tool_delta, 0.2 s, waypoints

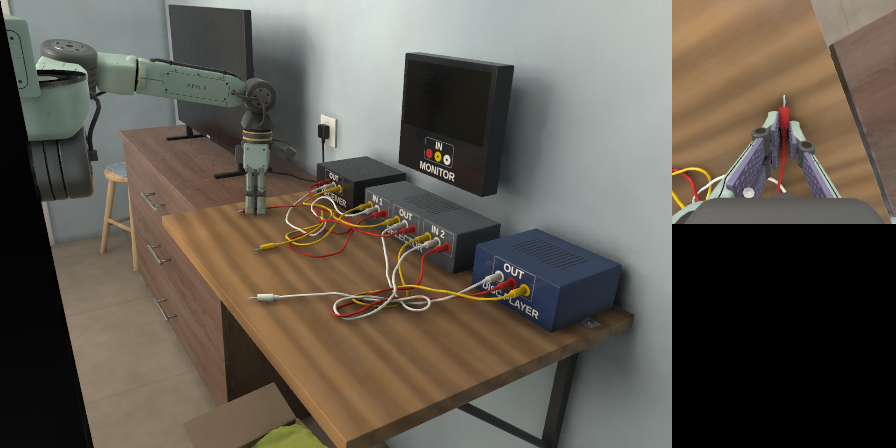R -173 439 1166, -5 100 -5, -6 5 100, 10. Base. Camera 458, 1 38 92, 100 -2 0

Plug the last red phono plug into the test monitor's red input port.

R501499487500500502490 B500500500
